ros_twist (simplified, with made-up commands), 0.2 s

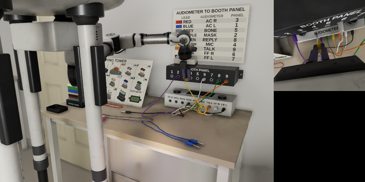R 786 -211 196, 33 0 -94, 0 -100 0, 13. Base. Camera -361 -603 438, 82 51 -26, 52 -85 -1

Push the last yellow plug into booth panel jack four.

twist: {linear: {x: 0.021, y: 0.000, z: -0.010}, angular: {x: -0.03, y: -0.01, z: 0.01}}
gripper: {position: 0.000}
cmd_vel: {linear: {x: 0.000, y: 0.000}, angular: {z: 0.00}}
